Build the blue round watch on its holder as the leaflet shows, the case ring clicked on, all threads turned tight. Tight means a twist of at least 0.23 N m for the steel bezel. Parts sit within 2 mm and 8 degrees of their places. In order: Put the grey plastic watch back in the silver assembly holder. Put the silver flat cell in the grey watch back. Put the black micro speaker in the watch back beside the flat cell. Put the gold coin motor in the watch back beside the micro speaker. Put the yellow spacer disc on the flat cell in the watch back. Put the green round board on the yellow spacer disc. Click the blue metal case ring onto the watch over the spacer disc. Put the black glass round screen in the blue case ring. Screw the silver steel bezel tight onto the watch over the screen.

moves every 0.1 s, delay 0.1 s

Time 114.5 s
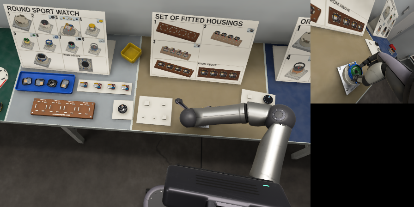C568 R547779347496599510592500539016t512520604i512559605m505538553r491536547e593706319

R499499499
R499498499
R499497499
hold
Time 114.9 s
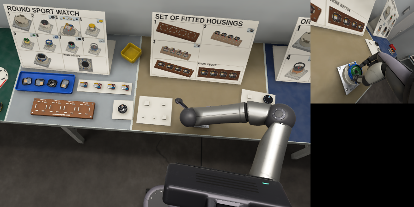C568 R547779347496600509592500539016t512520604i512559605m505538553r491536547e593706319

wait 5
R500500500
hold
R499501500
R499502500
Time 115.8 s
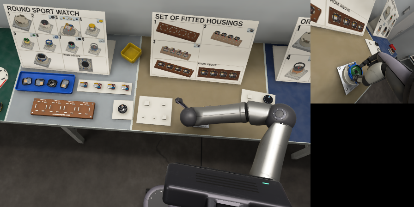C568 R547779347496600509592501540016t512520604i512559605m505538553r491536547e594705319

hold
hold
hold
Rt502511497i502489497m500499501
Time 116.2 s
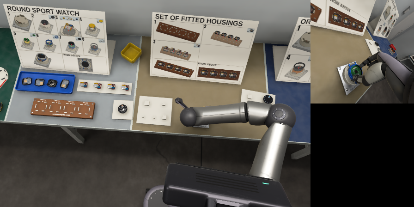C568 R547779347496600509592501540016t512520604i512559605m505538553r491536547e593706319

Rt501504499i501497499m500499504r501498503
Rt500495500i500505500m500499507r501498506
Rt500493500i500508500m500500505r500500506
Rt501491501i500509501m500500505r500499505
Rm500500504r500499503
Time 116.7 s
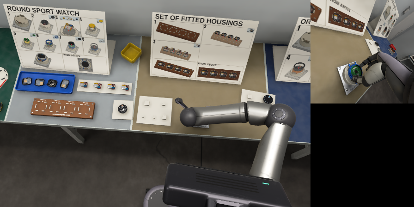C568 R547779347496600509592501540023t512515604i513564605m505537559r492535553e593706319

Rt500498500i500502500r500499502
hold
Ri500499500
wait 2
R499496499
R500493499
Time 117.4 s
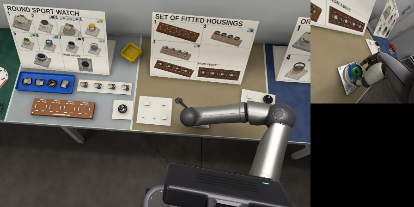C568 R547780347496600509592501540028t513512604i513567606m505537562r492534555e593706319

R502489500499497499500e506497497
R505487501498493498500
R509488503496486497500
R511491504495481496500
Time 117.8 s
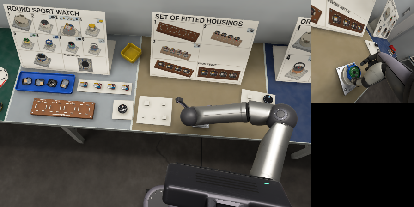C568 R548777347496600507590500543028t513512604i513566606m505537562r492534555e596704318

R511494504494480496500
R509496503495482497500
R505497502496487498500
hold
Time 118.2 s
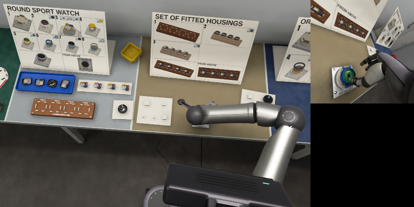C568 R551775348499600501580500560028t513512604i513566606m505537562r492534555e600702315

hold
hold
hold
R499499499
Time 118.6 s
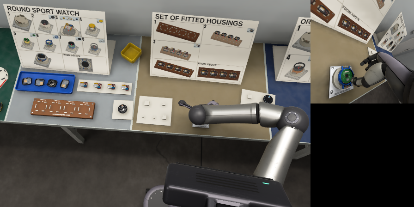C568 R552775348500600500577501563028t513512604i513566606m505537562r492534555e600701315

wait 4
R499499499
hold
hold
Ri500501500
Rt500495501i501507501m499500510
Rt500487501i504513501m499510528
Rt500481499i505518499m499535539
Rt500483498i505515498m501546531
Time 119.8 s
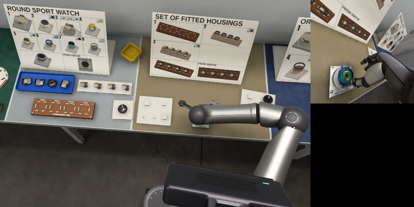C568 R552774348500600500577500563043t513503605i515577607m504540583r492534555e600701315

Ri504509498m501541514
Rm501523502
Rm500510499
hold
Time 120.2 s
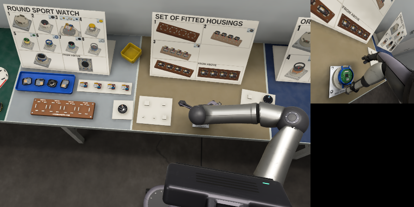C568 R552774348500600500577500563081t512489603i520589604m505587606r492534555e600701315

R500498500500498500500t500512501i500492501m500491500
R502496501500493500500i500488501m500488500
R507494502500487500500t500514501i500488500m500488500
R514494503500481500500t500510500i500490500m500489500e525498483
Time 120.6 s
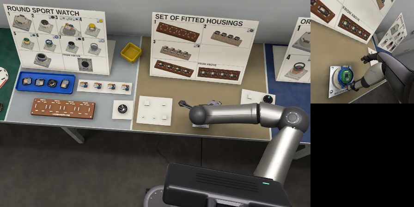C568 R552774349500600500575500566066t513500604i520579606m505579605r492534555e602700314

R521495505500477500500t500505500i500496500m500495500e534500476
R529496507500475500500t500501500i500499500m500499500e540503469
R536497510501474500500t500505500i500498500m500498500
R543498512501474500500t500502500
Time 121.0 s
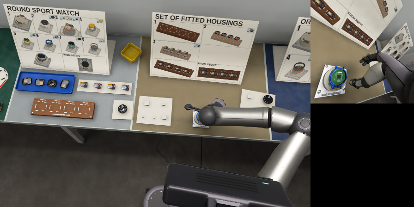C568 R559773350500600499558501581054t513506605i520573606m505573605r492534555e613701305

R547499512501474500500t500504500
R550500513501474500500t500499500
R552501514501474500500t500499500
R553502515501474500500
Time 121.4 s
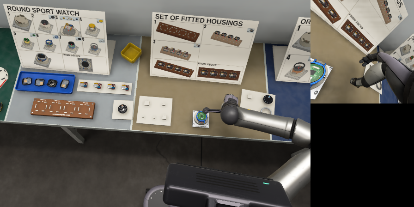C568 R573773354499600500534500594049t513509605i520571606m505570605r492534555e627704290

R553504515501474500500
R553504515500473500500
R553505515500473500500
R553505515501473500500
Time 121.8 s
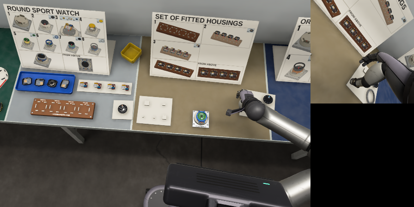C568 R589774359499600499507501600050t513509605i520571606m505570605r492534555e633710277

R553506515501474500500
R553507515502474499500
R551507514502474499500
R547507513502474499500
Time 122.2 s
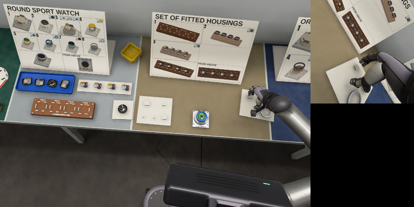C568 R606776363499600499479501598050t513509605i520571606m505570605r492534555e635712273

R540507512502474500500
R533507510501474500500
R524507508502475500500
R515507506502477500500
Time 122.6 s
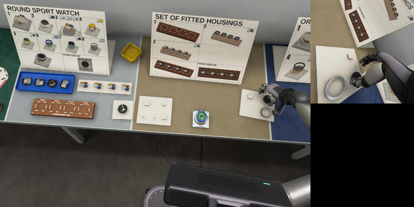C568 R618779367499600499454500589050t513509605i520571606m505570605r492534555e633712278

R508505504502482500500
hold
hold
hold
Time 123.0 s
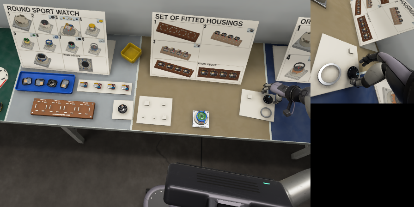C568 R622781368499600501439499579050t513509605i520571606m505570605r492534555e632713281

hold
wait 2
R500504499500497500500
R500508498500495500500
R500512498
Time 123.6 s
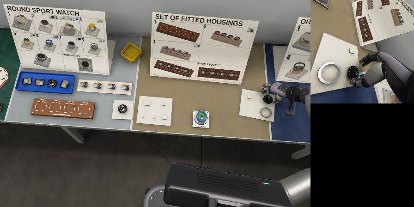C568 R622781368499600501437499578050t513509605i520571606m505570605r492534555e632713282

R500512499
R499511499
R499508500
R499505499
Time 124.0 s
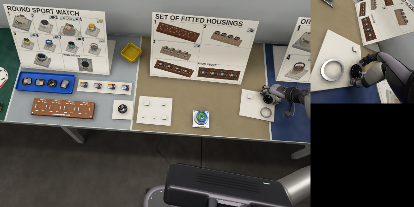C568 R622785368499600501435499576050t513509605i520571606m505570605r492534555e631714283

R499502500500500499500
hold
hold
hold
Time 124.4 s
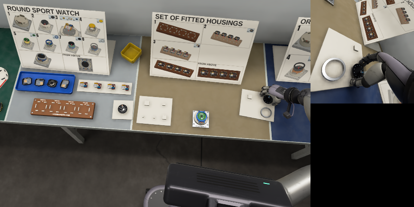C568 R622786368499600501435499576050t513509605i520571606m505570605r492534555e631714284

Rt500504500i500496500m500496500
Rt500505500m500495500
Ri500496500m500495500
Rt500504500i500495500m500495500
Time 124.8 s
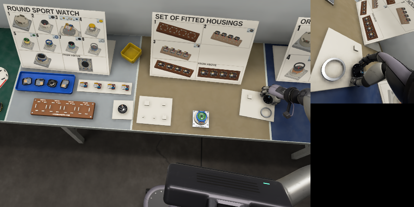C568 R622786368500600501435499576042t513512605i520567606m505566605r492534555e631714284

Rt500504500i500495500m500495500
Rt500501500i500494500m500497500
Ri500499500m500499500
Rt500507499i500498499m500497499r500500499
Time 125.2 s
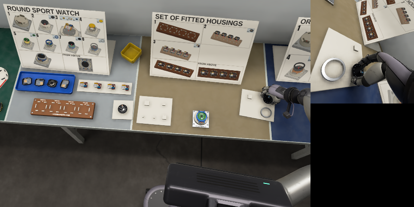C568 R622786368500600501435499576038t513512605i520563606m505563606r492534555e631714284

Rt501509499i500498499r500500497
Rt501509499i499496499m500496499
hold
Rr500500498
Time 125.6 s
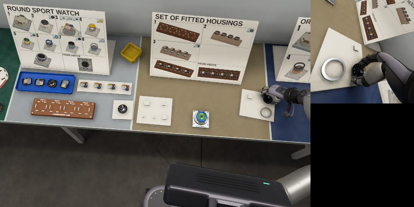C568 R622786368500600501435499576037t513514605i520563605m505563605r492534553e631714284

Rt500508499r500500498
hold
Rr500500498
hold
R499496499
R499492499r500501499
R494487498500499500500
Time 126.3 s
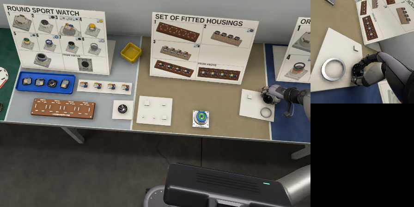C568 R622786368500600501435499576037t513514605i520563605m505563605r492534549e631714284

R487484496
R473483492500496500500
R459484488500494500500e505497488
R444485484500493500500e505499488
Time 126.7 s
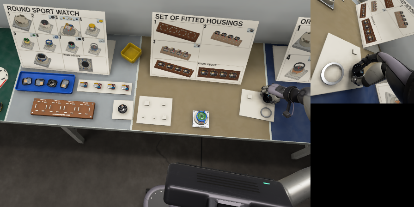C568 R618782367500600501433499574037t513514605i520563605m505563605r492535549e632713281

R435486482500492500500
R429488480500492500500
R427490479500491500500
R426491479500491501500
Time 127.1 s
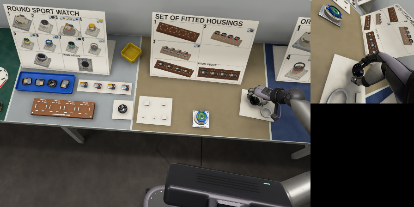C568 R599778362500600501427499569037t513514605i520563605m505563605r492535549e633712279

R425492479500491501500
R425494479500491501500
R425495479500491500500
R427497478500491500500e485486527
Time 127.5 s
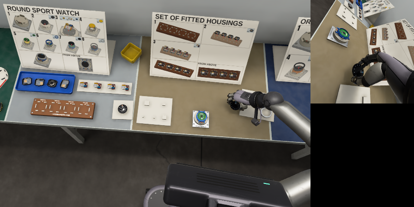C568 R576776356499600501421499562037t513514605i520563605m505563605r492535549e631708283

R429498479500492500500e482485530
R436501481500492501500
R445502484500492501500
R459505488500492501500
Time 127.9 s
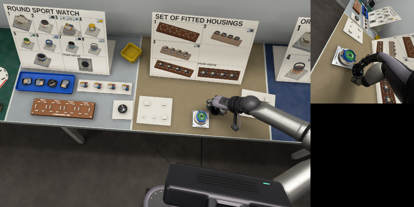C568 R555775350500600501416499555037t513514605i520563605m505563605r492535549e625703292

R472506491500493500500
R483505494
hold
hold
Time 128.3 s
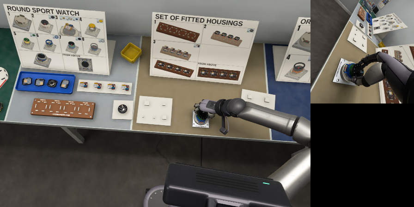C568 R547777347499600501413499549037t513514605i520563605m505563605r492535549e621702297

hold
hold
R499502500
R499504500
R500506500
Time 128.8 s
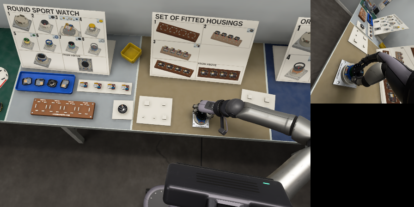C568 R546777347499600501412499548037t513514605i520563605m505563605r492535549e621702297

R500506500
R500506500
R499505500
R499504500
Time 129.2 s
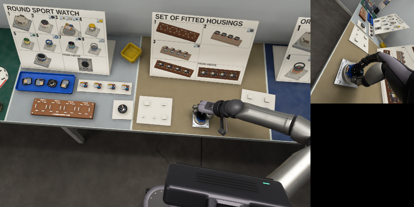C568 R546780347499600500412499548037t513514605i520563605m505563605r492535549e621703298

R499503500
hold
hold
hold
Rt500504500i500498500m500498500
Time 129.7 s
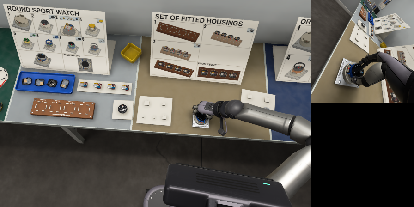C568 R546780347499600501412499548037t513514605i520563605m505563605r492535549e621703298

Rt500501500i500501500m500500501
Rt500499500i500502500m500502500
Rt500497500i500503500m500503500
Rt500496500i500504500m500504500
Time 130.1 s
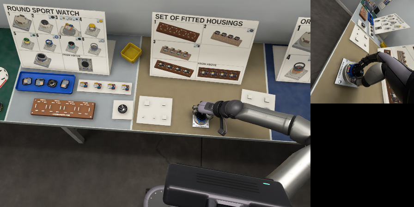C568 R546780347499600501412499548041t513512605i520565605m505565606r492535549e621703298

Rm500504500
hold
R499500499i500501500m500502500r500499502
Ri500501500r500499504
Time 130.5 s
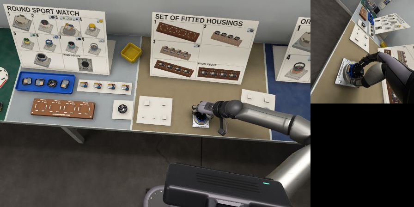C568 R546781347499600501412499548047t513509605i520568605m505569606r492535549e621703298

Rt500501500r500499505
Rr500500504
hold
hold
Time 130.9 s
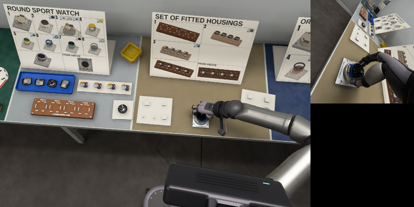C568 R546781347499600501412499548047t513510605i520569605m505569606r492534555e621703298

R499496500r500500501
R500492500t500497500i500504500m500503500
R503487500
R510485501500498500500
R523486502500493500500
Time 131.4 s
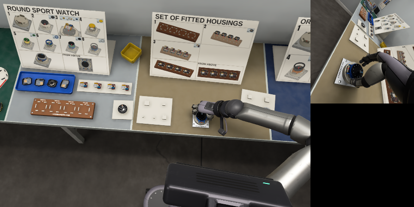C568 R547779347499600501412499548052t513507605i520572605m505571606r492534555e622702297

R538489503500488500500
R552493503500484500500
R561496504500481500500
R567498504500480500500
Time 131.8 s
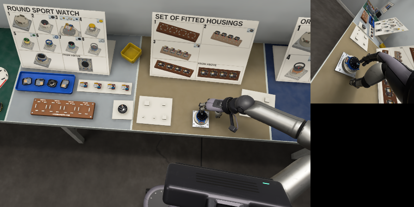C568 R558776348500600500408499538053t513507605i520572605m505572606r492534555e628707289

R569500505500479500500
R570501505500479500500e508514486
R570502505500479500500
R570504505500480500500
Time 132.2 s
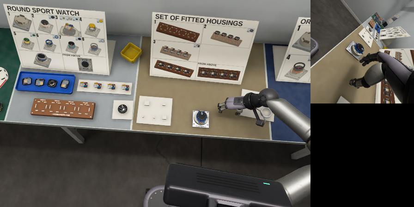C568 R580776350499600500402499518053t513507605i520572605m505572606r492534555e631712283

R570505505500480500500
R568506505500480500500
R565508505500480499500
R557509505500480499500
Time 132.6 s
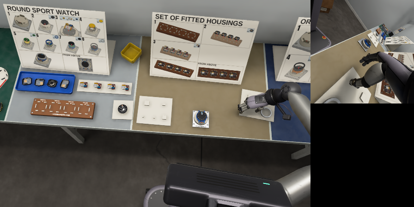C568 R601778351499600500400499497053t513507605i520572605m505572606r492534555e630713286

R548510504500480499500
R535509503500482499500
R523509502500485499500
R512506500500490499500
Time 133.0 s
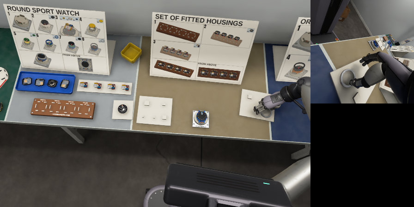C568 R616781353499600500403499477053t513507605i520572605m505572606r492534555e626715293

hold
hold
hold
hold
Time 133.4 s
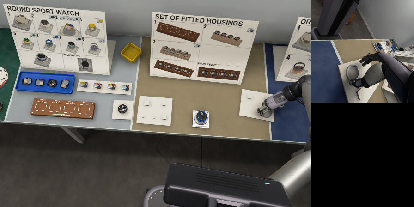C568 R618782353499600499404499471053t513507605i520572605m505572606r492534555e625715295

R499503500501500499500
R499506500
R499508499
R499508499
R499507499
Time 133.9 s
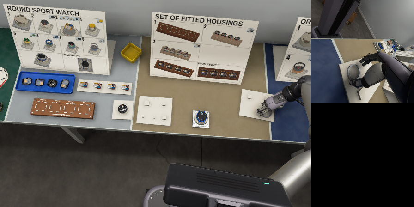C568 R618784353500600500404500470053t513507605i520572605m505572606r492534555e625716295

R499506500
hold
hold
R499500499
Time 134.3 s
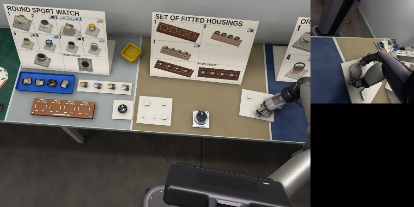C568 R618786353500600500404500471053t513507605i520572605m505572606r492534555e624716296

Rt500504500i500495500m500495500
hold
Rt500504500i500495500m500495500
Rt500504500i500495500m500494500
